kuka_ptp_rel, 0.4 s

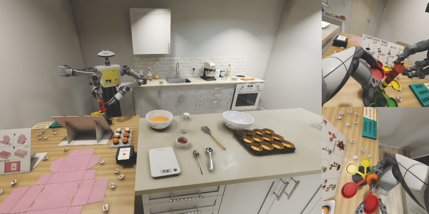R joints 90 69 -83 112 106 -90 -150, 606 -278 286, 39 23 -89, -77 -45 -45, 33, tips 15 26 134, 26 75 136, 7 75 135, -11 45 63. L joints 72 29 -75 92 66 -22 79, 651 -196 252, -35 -74 -57, -90 43 0, 48, tips 13 -17 134, 26 -79 135, 7 -83 135, -11 -47 60. Torso joints 772. Base. Camera 2029 -486 779, -75 51 -41, 57 82 -1

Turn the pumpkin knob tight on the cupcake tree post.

R: PTP_REL {A1 1.65, A2 -1.25, A3 -1.67, A4 -2.99, A5 5.28, A6 6.77, A7 44.20}
R: GRIP(18.5)
R: SET_thumb({thumb_x 0.0, thumb_y 1.0, thumb_z -0.8})
R: SET_ring({ring_x 0.0, ring_y 0.6, ring_z -1.0})
L: PTP_REL {A1 0.21, A2 -0.03, A3 0.00, A4 -0.07, A5 0.24, A6 -0.07, A7 -0.03}
L: GRIP(33.3)
SET_torso({t1 -1.8})
